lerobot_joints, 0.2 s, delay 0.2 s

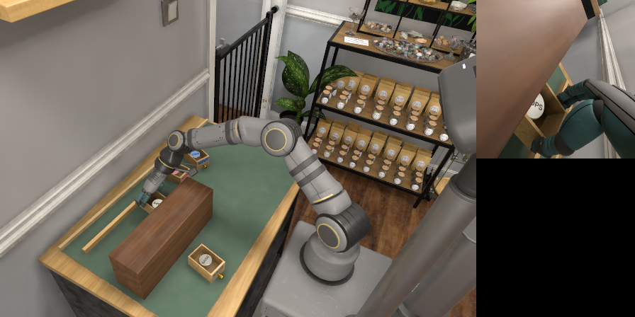R joints 25 53 31 73 19 44 -109, 619 48 92, 31 -5 -95, 14 99 0, 52, tips 13 7 105, 18 72 105, 4 72 105. Torso joints 481. Base. Camera 98 594 939, 29 -68 -68, -89 -45 7
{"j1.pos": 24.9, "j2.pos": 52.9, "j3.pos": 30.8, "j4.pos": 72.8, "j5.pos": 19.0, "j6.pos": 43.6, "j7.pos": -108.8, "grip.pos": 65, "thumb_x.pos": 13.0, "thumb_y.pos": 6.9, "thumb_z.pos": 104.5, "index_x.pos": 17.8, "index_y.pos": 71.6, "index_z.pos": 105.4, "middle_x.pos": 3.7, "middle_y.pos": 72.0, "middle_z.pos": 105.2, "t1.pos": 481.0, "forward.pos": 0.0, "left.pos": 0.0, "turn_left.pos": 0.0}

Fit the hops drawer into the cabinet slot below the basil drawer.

{"j1.pos": 22.2, "j2.pos": 56.7, "j3.pos": 29.1, "j4.pos": 65.1, "j5.pos": 16.8, "j6.pos": 53.6, "j7.pos": -106.5, "grip.pos": 46, "thumb_x.pos": 14.6, "thumb_y.pos": 31.9, "thumb_z.pos": 100.5, "index_x.pos": 16.8, "index_y.pos": 55.0, "index_z.pos": 103.3, "middle_x.pos": 3.7, "middle_y.pos": 62.7, "middle_z.pos": 104.1, "t1.pos": 481.0, "forward.pos": 0.0, "left.pos": 0.1, "turn_left.pos": 0.0}
